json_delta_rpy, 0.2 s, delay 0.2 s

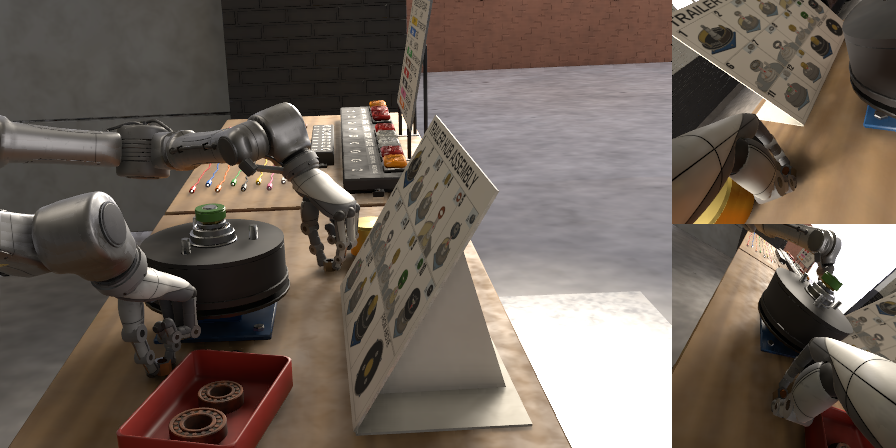R 541 -156 18, 0 1 -100, 49 87 1, 7, tips 16 34 134, 17 68 136, 7 47 81, -10 44 71. L 750 186 18, 0 0 -100, -81 58 0, 5, tips 16 -34 134, 17 -64 135, 7 -47 76, -11 -44 67. Base. Camera 789 -1104 487, -2 95 -30, 100 1 -4

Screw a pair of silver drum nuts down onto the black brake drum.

{"right": {"grip": 0.00, "thumb": {"thumb_x": 2.0, "thumb_y": 14.2, "thumb_z": -4.9}, "index": {"index_x": 3.1, "index_y": -13.7, "index_z": -5.7}, "middle": {"middle_x": -0.5, "middle_y": -0.1, "middle_z": -3.6}, "ring": {"ring_x": 0.0, "ring_y": 0.0, "ring_z": -3.5}}, "left": {"grip": 0.00, "middle": {"middle_x": 0.0, "middle_y": -0.1, "middle_z": -1.7}, "ring": {"ring_x": 0.0, "ring_y": -1.0, "ring_z": -2.8}}}
